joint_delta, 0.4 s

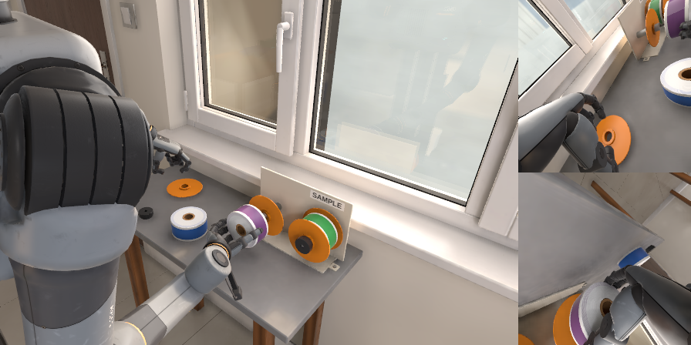R joints -17 -3 -35 78 -64 11 -65, 470 72 79, 99 16 0, -14 86 -49, 96, tips 18 -12 122, 28 98 125, 6 101 124, -17 95 122. L joints 33 90 -86 97 40 2 40, 479 454 88, 1 2 -100, -93 38 0, 30, tips 17 -14 109, 27 -78 110, 6 -44 75, -13 -40 66. Torso joints 729. Camera -1 -519 684, 58 65 -49, 75 -66 2

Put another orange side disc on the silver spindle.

R499500501501500501499485t499525503i498473501m500484500r499496500 L560502425487517523522501t500501500i500500500m500500500r500500500
